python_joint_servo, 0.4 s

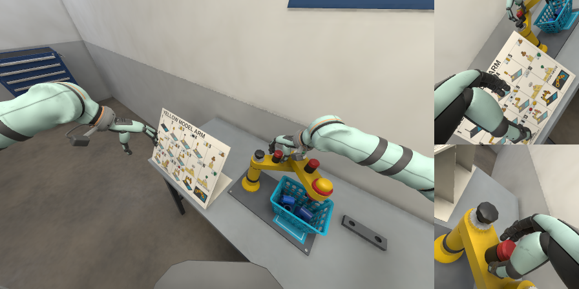R joints 52 69 -44 118 84 -76 56, 480 -212 222, 0 0 -100, 90 43 0, 37, tips 13 15 104, 20 64 106, 5 65 105. L joints 55 86 -38 118 123 -72 9, 431 247 307, 0 1 -100, -57 82 0, 64, tips 13 -1 104, 20 -78 106, 5 -78 106. Torso joints 298. Base. Head 2 40. Camera 115 3 631, 72 2 -70, 3 -100 0
right.servo_j([0.899, 1.213, -0.760, 2.067, 1.466, -1.331, 0.972])
right.gripper.move(0.037)
right.move_thumb(0.013, 0.015, 0.104)
right.move_index(0.020, 0.064, 0.106)
right.move_middle(0.005, 0.065, 0.105)
left.servo_j([0.954, 1.503, -0.656, 2.054, 2.152, -1.249, 0.162])
left.gripper.move(0.064)
left.move_thumb(0.013, -0.001, 0.104)
left.move_index(0.020, -0.078, 0.106)
left.move_middle(0.005, -0.078, 0.106)
torso.move(0.298)
base.move(0.000, 0.000, 0.000)
head.move(0.027, 0.699)

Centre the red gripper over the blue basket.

right.servo_j([1.032, 1.307, -0.717, 2.090, 1.684, -1.422, 0.990])
right.gripper.move(0.047)
right.move_thumb(0.013, 0.010, 0.104)
right.move_index(0.020, 0.069, 0.106)
right.move_middle(0.005, 0.069, 0.106)
left.servo_j([0.955, 1.504, -0.655, 2.056, 2.152, -1.249, 0.164])
left.gripper.move(0.065)
left.move_thumb(0.013, 0.000, 0.105)
left.move_middle(0.005, -0.078, 0.105)
